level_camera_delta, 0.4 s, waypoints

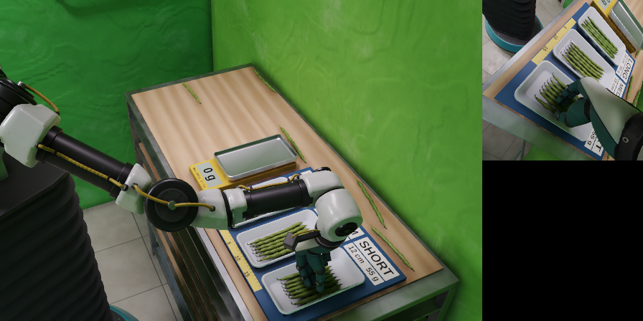R 161 919 672, 18 91 -37, -43 41 80, 16, tips 14 31 125, 24 63 126, 6 62 126, -10 40 63, -22 39 57. Base. Camera 966, 0 65 76, 100 0 0

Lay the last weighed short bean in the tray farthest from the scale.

R500484500500500500499t501501499i500499500m500500499r500500502l500500502 B500500500
